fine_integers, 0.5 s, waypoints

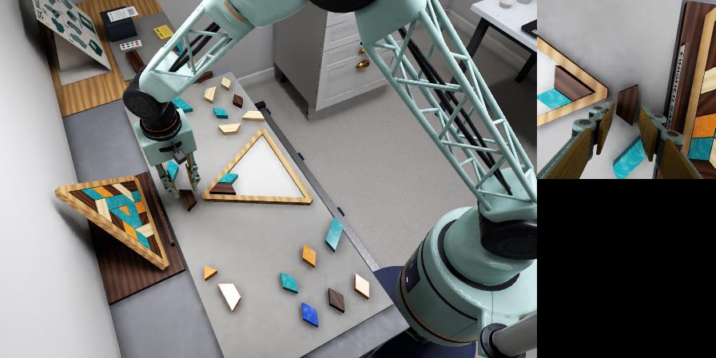R 820 45 77, 0 0 -100, 72 70 0, 43. Base. Camera 401 526 926, 19 -55 -81, -95 -31 -1
81986,4527,7745,-12214,-28939,28,4251,0,0,0

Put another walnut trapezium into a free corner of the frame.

82123,5303,7987,-19428,-24677,33,8973,-3,-10,-5
